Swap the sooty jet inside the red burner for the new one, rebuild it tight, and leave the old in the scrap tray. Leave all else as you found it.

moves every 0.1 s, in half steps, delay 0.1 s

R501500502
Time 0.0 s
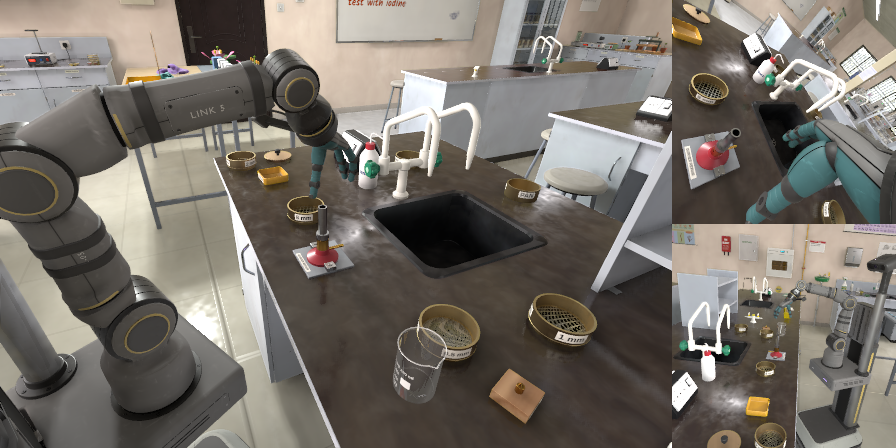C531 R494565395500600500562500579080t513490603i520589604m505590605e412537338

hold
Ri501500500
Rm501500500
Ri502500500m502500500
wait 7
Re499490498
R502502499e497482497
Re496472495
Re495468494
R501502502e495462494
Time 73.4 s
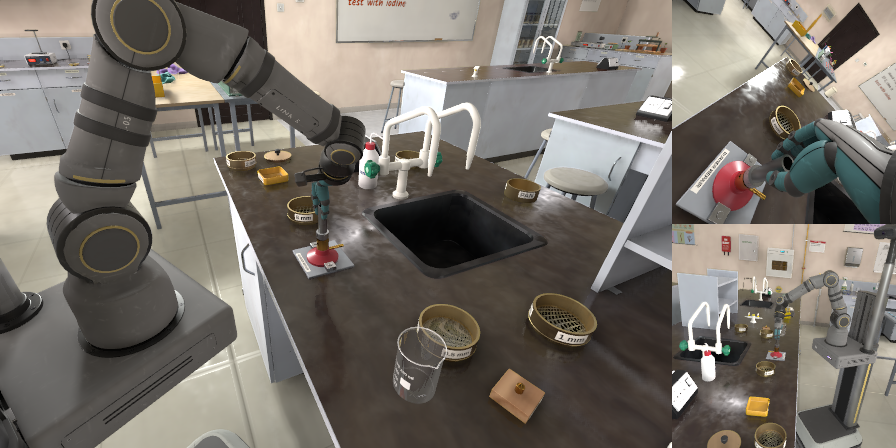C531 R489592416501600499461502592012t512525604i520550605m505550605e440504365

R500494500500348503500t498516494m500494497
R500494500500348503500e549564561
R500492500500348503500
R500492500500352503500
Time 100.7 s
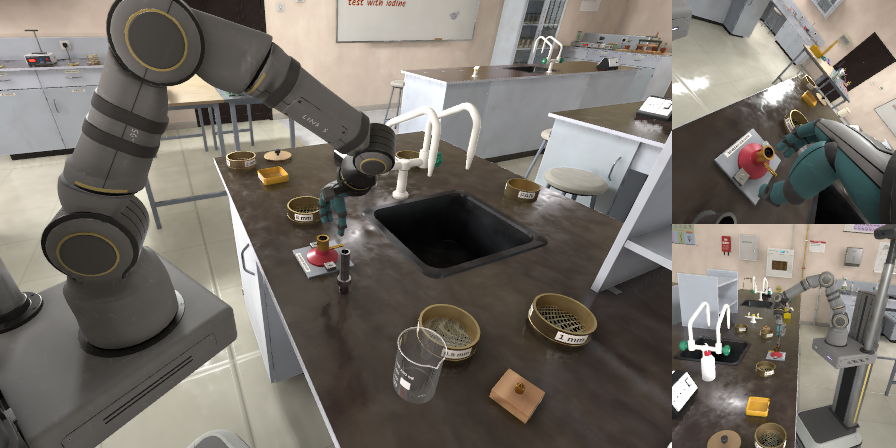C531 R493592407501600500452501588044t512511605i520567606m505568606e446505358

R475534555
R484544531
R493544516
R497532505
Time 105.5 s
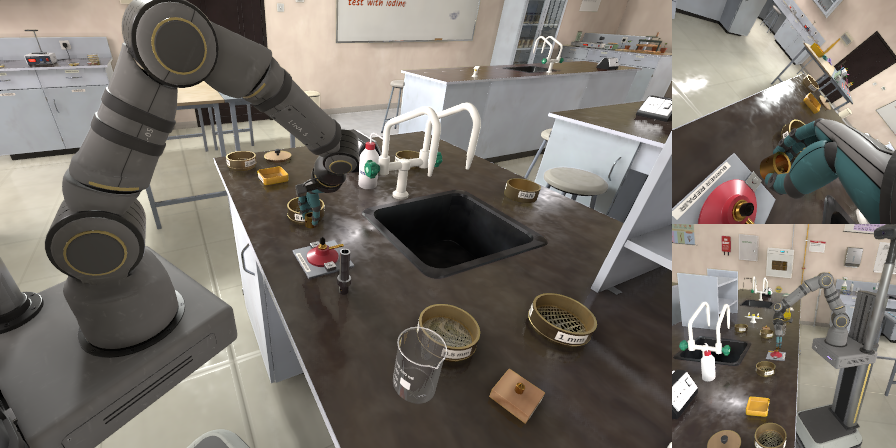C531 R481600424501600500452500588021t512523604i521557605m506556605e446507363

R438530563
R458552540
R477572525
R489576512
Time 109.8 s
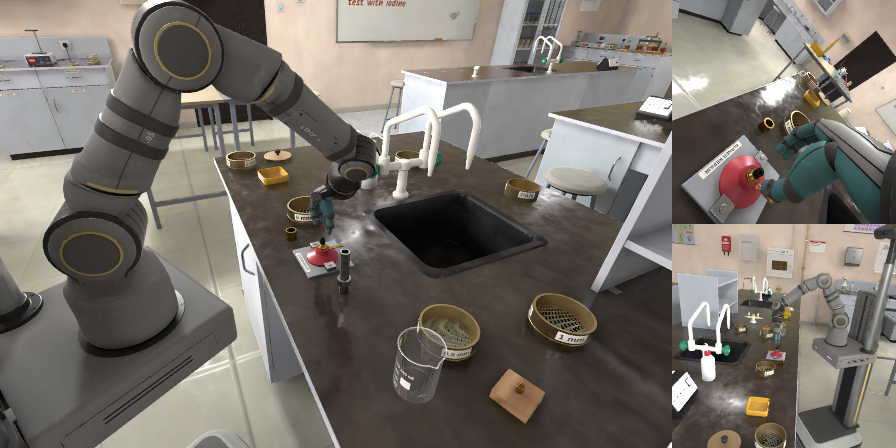C531 R489600415500600500452500588034t513516604i520562605m506563605e450508361

R500544500t500504500i500495500m500495500
R500544500t500504500m500496500
R500538500t500502500m500498500
R500526500t500507499i500496499m500497499
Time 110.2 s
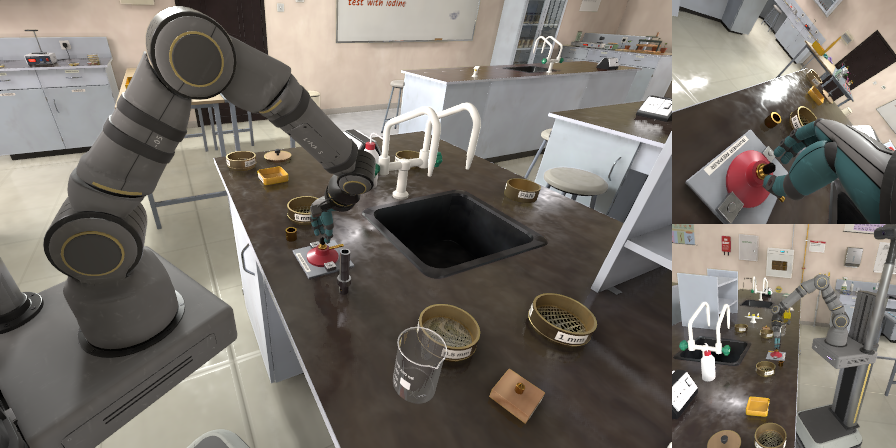C531 R489608415500600500452500588023t513521604i520557605m506557605e453511363

Rt500499500i500499500m500499500
Rt500504499i500498499m500497499
Rt500499500i500501500m500501500
Rm500501500
hold
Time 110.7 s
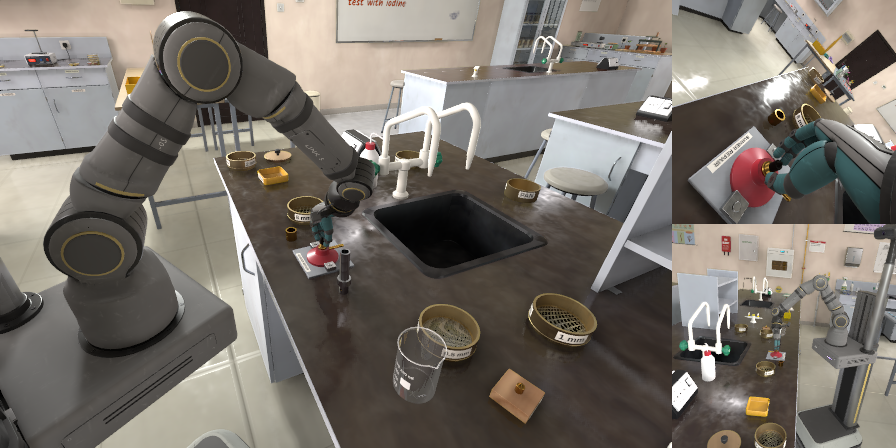C531 R489610415500600500452500588019t513524604i520555605m506556605e454511363

Rt500501501i500499501m500498501
Rt500503501i500497501m500496501
Rt500504500i500496500m500495500
Rt500505500i500494500m500494500
Rt500505500i500494500m500494500
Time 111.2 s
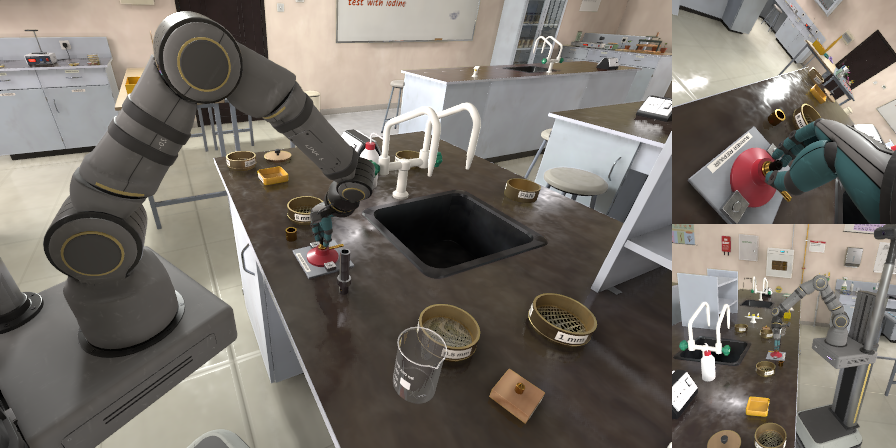C531 R489610415500600500452500588013t513526605i520552605m506552605e454511363

Rt500504500i500494500m500495500
Rt500505500i500494500m500494500
Rt500503499i500497499m500498499
Rt501509497i499495498m499495497
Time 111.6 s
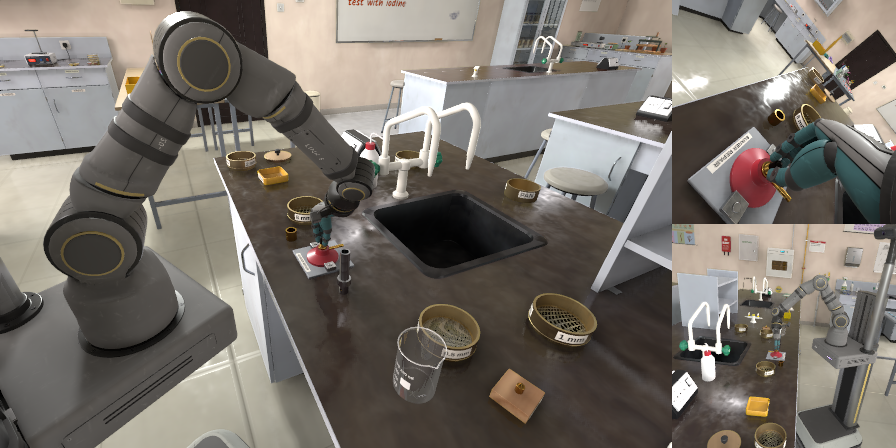C531 R489609415500600500452500588006t513529605i521548606m506547607e454511363

Rt501515494i498493496m499493495
Rt502517493i498492496m499492495
R500496500i498491497m500493497
R500490500
R500488500i497490496
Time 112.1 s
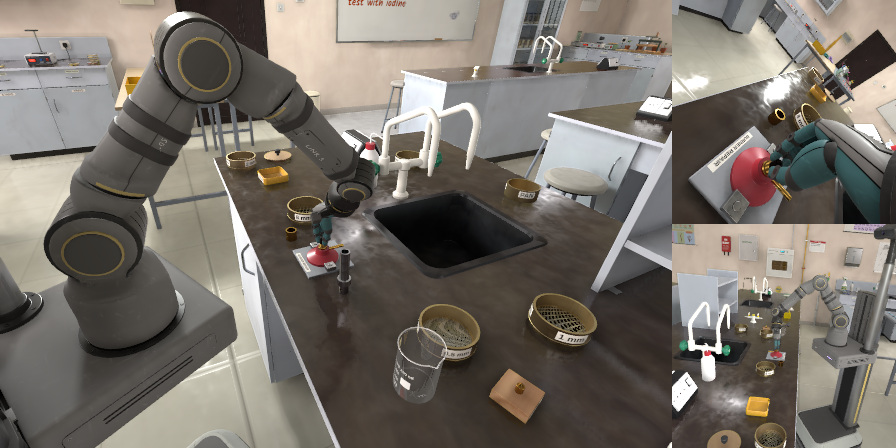C531 R489610415500600500452500588002t513532604i521548606m505546605e454511363

R500484500t501514495i497489496m499493497
R499482498
R500482500
R500480500
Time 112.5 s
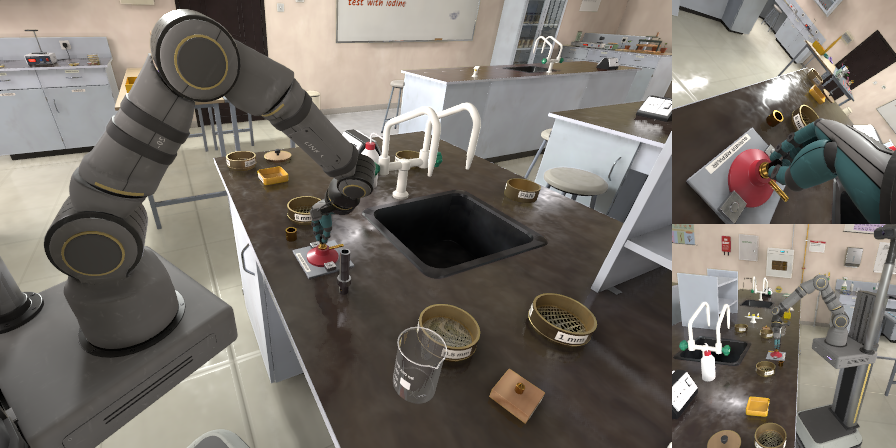C531 R489607415500600500452500588001t513532604i521548606m505544605e453510363

R500478500
R500472500i497488495m500497498
R500470500
R502476499
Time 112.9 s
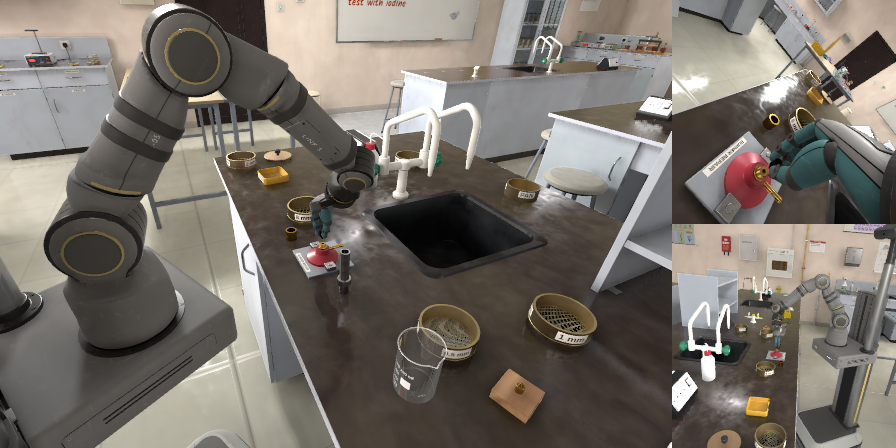C531 R489603415500600500452500588000t513532604i522547606m505543604e451509362

hold
hold
hold
hold
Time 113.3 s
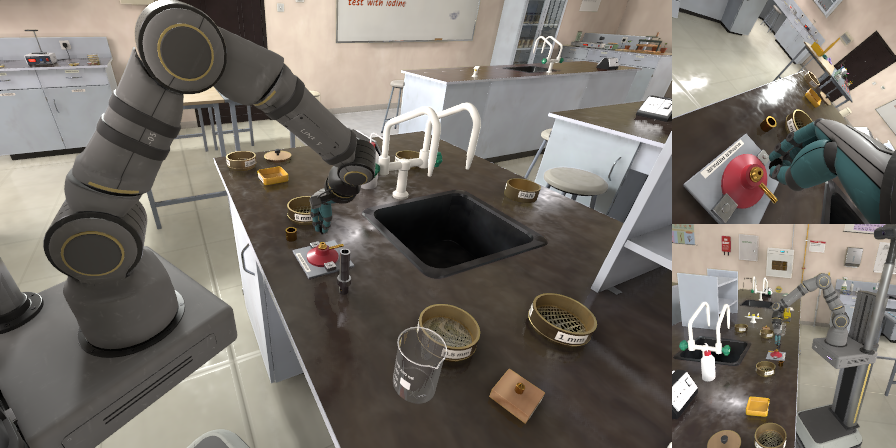C531 R489602415500600500452500588000t512533604i522547606m505543604e450508362

R495496512501506502500t503514495i495488495m500498500
R491492526501512502500
R480492551504516502500
R469496573505518503500
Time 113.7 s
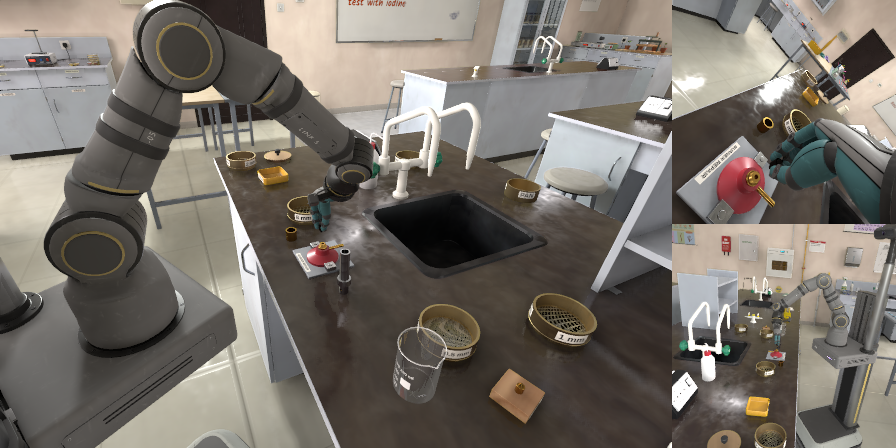C531 R488601417500600500455500589000t512533604i520549606m505542604e450508362

R459498597508518504500
R451500616509518505500
R446500629511518504500
R444500633512518505500i498487495m501500500
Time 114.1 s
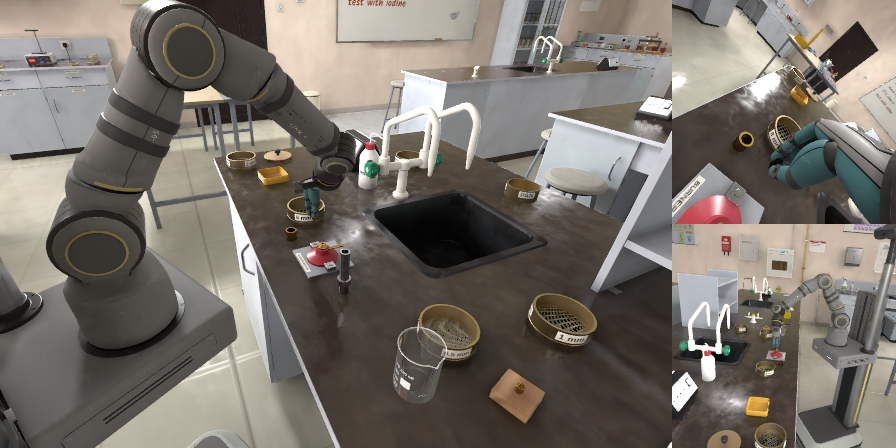C531 R482601433498600504464495593000t513533604i520549606m505542604e448508365

R443500634514520504500
R443498634513520503500
R441500635513520503500
R441498635513518503500
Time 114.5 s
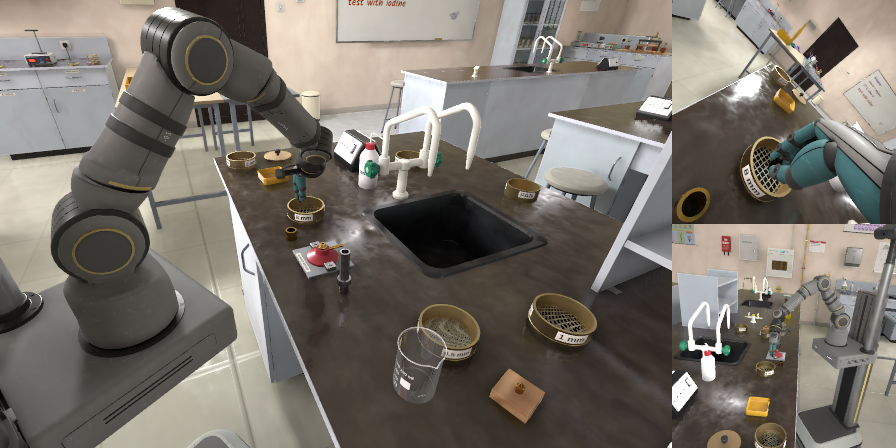C531 R473601454497599511474488596000t513533604i521549606m505543604e448511372

R442498637514518501500
R444498636514520501500
R444500636514520501500
R441500635514520501500t502513495i496486495
